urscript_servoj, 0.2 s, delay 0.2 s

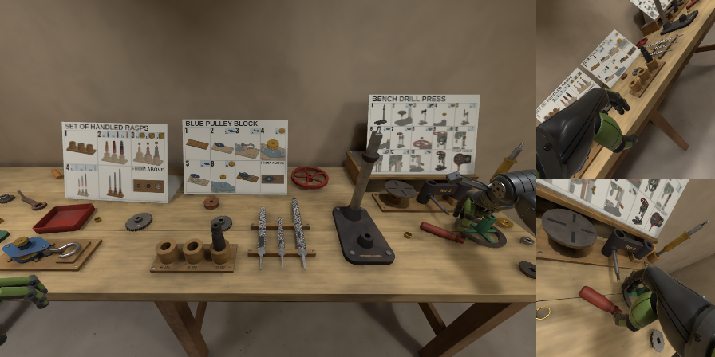R joints 49 62 -31 69 46 -71 31, 545 -589 80, -2 0 -100, 81 -59 -1, 47, tips 15 16 124, 23 78 125, 6 78 126, -10 40 66, -22 39 59. L joints -37 43 70 126 100 -83 -32, 271 423 141, 23 -13 -97, -84 48 -26, 47, tips 15 -16 124, 23 -78 125, 7 -78 125, -10 -40 66, -21 -39 60. Torso joints 355. Base. Camera 108 -2 542, 82 -1 -57, -2 -100 0
servoj([0.8528, 1.0803, -0.5357, 1.2032, 0.8000, -1.2459, 0.5495]) # right
rq_move(130) # right
set_thumb([0.015, 0.016, 0.124]) # right
set_index([0.023, 0.078, 0.125]) # right
set_middle([0.006, 0.078, 0.126]) # right
set_ring([-0.010, 0.040, 0.066]) # right
set_little([-0.022, 0.039, 0.059]) # right
servoj([-0.6455, 0.7575, 1.2196, 2.2066, 1.7447, -1.4480, -0.5535]) # left
rq_move(130) # left
set_thumb([0.015, -0.016, 0.124]) # left
set_index([0.023, -0.078, 0.125]) # left
set_middle([0.007, -0.078, 0.125]) # left
set_ring([-0.010, -0.040, 0.066]) # left
set_little([-0.021, -0.039, 0.060]) # left
set_torso([0.355])
set_base([0.000, 0.000, 0.0000])

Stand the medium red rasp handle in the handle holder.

servoj([0.7752, 1.0501, -0.5724, 1.1966, 0.7615, -1.1553, 0.6367]) # right
rq_move(138) # right
set_thumb([0.015, 0.017, 0.124]) # right
set_index([0.023, 0.076, 0.125]) # right
set_middle([0.006, 0.077, 0.125]) # right
set_ring([-0.010, 0.040, 0.067]) # right
set_little([-0.021, 0.040, 0.059]) # right
servoj([-0.6457, 0.7555, 1.2178, 2.2066, 1.7434, -1.4470, -0.5556]) # left
set_ring([-0.010, -0.040, 0.065]) # left
set_base([0.000, 0.000, -0.0001])
